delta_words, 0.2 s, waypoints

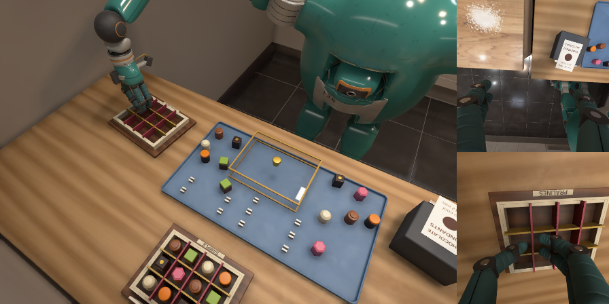R -274 565 602, 4 99 -10, 78 -9 -62, 16, tips 0 -18 145, 12 16 146, -12 16 146. L 602 319 189, 0 100 0, -85 0 52, 126, tips 0 75 145, 12 -74 147, -12 -74 147. Base. Camera 614, -1 80 60, 100 1 0

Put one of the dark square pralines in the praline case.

R right 13 up 17 near 6 cw 2 open 18t500492500i500510500m500509500 L right 0 B500500500
